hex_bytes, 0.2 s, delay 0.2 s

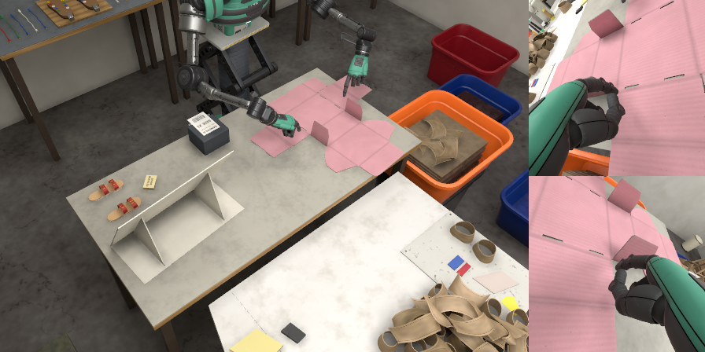R 90 1298 1314, 8 100 1, 94 -8 32, 0, tips 33 78 95, 29 109 122, 5 40 64, -10 37 59, -22 38 54. L 377 1291 1608, -1 100 -3, 33 3 94, 0, tips 33 -78 95, 28 -109 121, 5 -40 64, -10 -38 58, -22 -38 54. Base. Camera 1341, 1 76 65, 100 -1 0

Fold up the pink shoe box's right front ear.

9C36B18118727F7790FFF800800800800800800800800800800800800800800800A327E08477CD7F78BCFFF800800800800800800800800800800800800800800800800800800
